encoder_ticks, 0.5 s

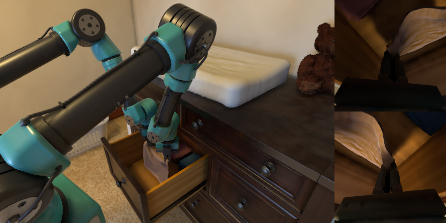R joints 3 62 122 -101 19 67, 527 -154 175, -3 2 -100, 53 -85 -3, 5. L joints -17 71 108 -70 17 28, 567 -26 174, -1 -6 -100, -86 -51 4, 5. Camera 26 -558 805, 67 53 -52, 59 -80 -5
2086,2758,3440,899,2269,2808,5,1853,2859,3280,1251,2236,2367,5

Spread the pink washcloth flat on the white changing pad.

2016,2589,3540,1012,2250,2680,4,1793,2701,3366,1414,2251,2230,4
